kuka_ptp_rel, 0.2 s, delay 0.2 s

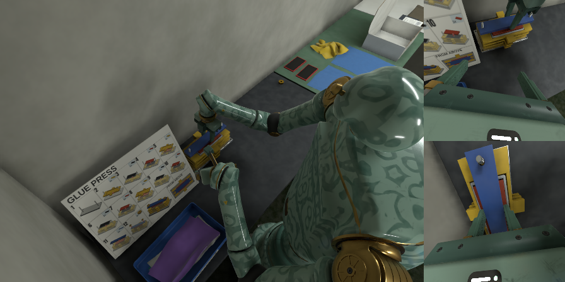R joints 32 17 -8 91 136 153 64, 485 -299 97, 1 0 -100, -87 50 0, 40. L joints 35 4 -49 111 64 -104 33, 414 -88 181, 28 -55 -78, -89 -46 1, 110. Torso joints 383. Base. Camera 315 383 992, 13 -59 -80, -98 -21 0

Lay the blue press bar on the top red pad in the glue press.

R: PTP_REL {A1 -0.06, A2 -0.01, A3 -0.04, A4 -0.10, A5 -0.13, A6 -0.01, A7 0.11}
R: GRIP(57.7)
